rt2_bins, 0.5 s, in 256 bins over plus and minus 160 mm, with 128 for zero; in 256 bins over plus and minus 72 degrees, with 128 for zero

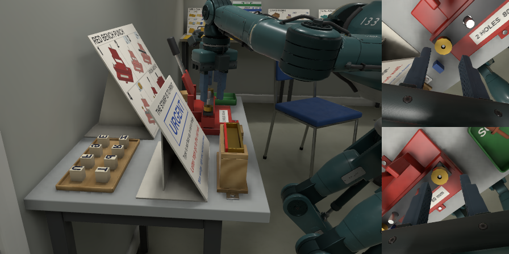R 501 -88 889, 4 0 -100, -50 -87 -2, 40. L 499 96 890, 4 0 -100, -83 -55 -3, 40. Base. Camera 489 893 1126, 8 -92 -38, -100 -9 1

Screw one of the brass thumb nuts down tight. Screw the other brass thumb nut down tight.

0 79 105 164 128 103 128 161 79 148 166 129 103 128 162 128 128 128
